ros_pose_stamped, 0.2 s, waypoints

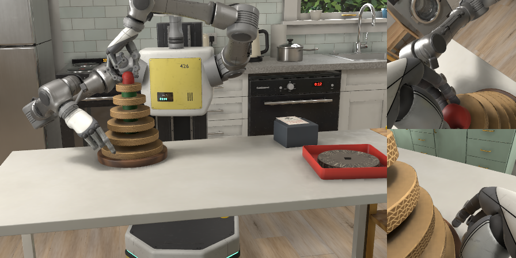R 633 -160 840, -32 47 -82, 85 53 -3, 52, tips 11 4 134, 16 97 135, 7 47 80, -11 43 71. L 563 -98 1051, 2 22 -97, 0 97 22, 31, tips 15 -27 134, 26 -74 135, 6 -74 135, -11 -47 60. Base. Camera 1947 223 1240, -96 -8 -25, -8 100 -2
right_pose: {position: {x: 0.6334, y: -0.1603, z: 0.8403}, orientation: {x: -0.467, y: -0.832, z: -0.134, w: 0.267}}
right_gripper: {position: 0.0524}
right_thumb: {thumb_x: 0.0109, thumb_y: 0.0036, thumb_z: 0.1337}
right_index: {index_x: 0.0159, index_y: 0.0973, index_z: 0.1354}
right_middle: {middle_x: 0.0068, middle_y: 0.0470, middle_z: 0.0800}
right_ring: {ring_x: -0.0108, ring_y: 0.0434, ring_z: 0.0713}
left_pose: {position: {x: 0.5632, y: -0.0978, z: 1.0512}, orientation: {x: 0.002, y: 0.994, z: 0.113, w: 0.008}}
left_gripper: {position: 0.0310}
left_thumb: {thumb_x: 0.0146, thumb_y: -0.0267, thumb_z: 0.1342}
left_index: {index_x: 0.0255, index_y: -0.0736, index_z: 0.1352}
left_middle: {middle_x: 0.0064, middle_y: -0.0743, middle_z: 0.1352}
left_ring: {ring_x: -0.0107, ring_y: -0.0468, ring_z: 0.0603}
base: {forward: 0.0000, left: 0.0000, turn_left: 0.000}

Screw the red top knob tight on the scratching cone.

right_pose: {position: {x: 0.6332, y: -0.1603, z: 0.8365}, orientation: {x: -0.465, y: -0.833, z: -0.140, w: 0.265}}
right_gripper: {position: 0.0515}
right_thumb: {thumb_x: 0.0112, thumb_y: 0.0043, thumb_z: 0.1340}
right_middle: {middle_x: 0.0069, middle_y: 0.0471, middle_z: 0.0801}
right_ring: {ring_x: -0.0108, ring_y: 0.0432, ring_z: 0.0713}
left_pose: {position: {x: 0.5619, y: -0.0985, z: 1.0507}, orientation: {x: 0.252, y: 0.961, z: 0.108, w: 0.034}}
left_gripper: {position: 0.0161}
left_thumb: {thumb_x: 0.0156, thumb_y: -0.0437, thumb_z: 0.1302}
left_index: {index_x: 0.0248, index_y: -0.0679, index_z: 0.1335}
left_middle: {middle_x: 0.0063, middle_y: -0.0663, middle_z: 0.1323}
left_ring: {ring_x: -0.0107, ring_y: -0.0461, ring_z: 0.0606}
base: {forward: -0.0001, left: 0.0001, turn_left: 0.000}
